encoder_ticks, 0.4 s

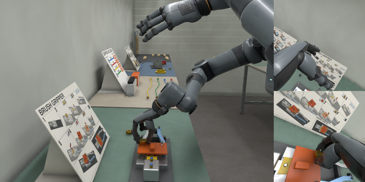R joints 48 45 -71 107 24 -87 100, 576 -112 78, -1 -1 -100, 91 -42 -1, 20, tips 16 28 124, 25 65 125, 6 64 124, -13 40 60. L joints 77 57 -33 119 -127 89 -54, 539 2 501, 49 -68 -55, -80 -60 4, 96, tips 17 13 122, 29 -106 123, 6 -107 125, -18 -107 121. Torso joints 686. Base. Camera 599 853 505, 0 -97 -23, -100 0 0
2598,2563,1240,3269,2318,1063,3180,20,16,28,124,25,65,125,6,64,124,-13,40,60,2919,2699,1667,3400,602,3056,1433,96,17,13,122,29,-106,123,6,-107,125,-18,-107,121,686,0,0,2048

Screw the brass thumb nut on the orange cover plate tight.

2595,2512,1261,3233,2323,968,3270,5,21,63,109,24,48,119,6,49,117,-13,41,58,2921,2698,1666,3400,602,3057,1433,96,17,13,122,29,-106,124,6,-107,125,-18,-107,121,686,0,0,2048
